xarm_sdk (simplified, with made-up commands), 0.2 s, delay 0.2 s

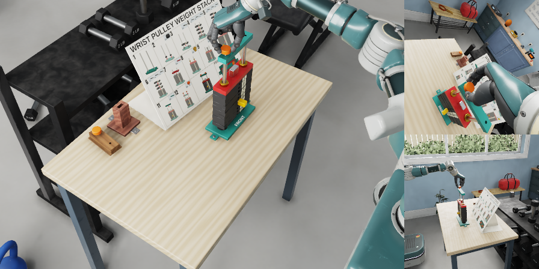R 633 -445 334, 0 1 -100, 87 50 0, 21, tips 15 29 124, 24 65 125, 6 65 124, -10 43 56, -22 42 51. Base. Camera 122 433 1108, 37 -55 -75, -83 -56 0
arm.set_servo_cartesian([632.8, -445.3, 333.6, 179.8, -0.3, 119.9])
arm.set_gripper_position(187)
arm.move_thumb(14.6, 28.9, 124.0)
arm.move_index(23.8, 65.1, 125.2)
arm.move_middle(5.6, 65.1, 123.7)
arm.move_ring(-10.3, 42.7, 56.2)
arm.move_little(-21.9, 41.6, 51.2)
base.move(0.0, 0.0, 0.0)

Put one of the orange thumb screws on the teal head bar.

arm.set_servo_cartesian([632.3, -447.0, 336.3, 179.8, -0.3, 119.9])
arm.set_gripper_position(57)
arm.move_thumb(16.4, 47.7, 118.1)
arm.move_index(22.6, 55.3, 122.2)
arm.move_middle(5.4, 57.1, 121.2)
arm.move_ring(-10.7, 42.3, 55.7)
arm.move_little(-21.2, 40.7, 52.0)
base.move(0.1, 0.0, 0.0)
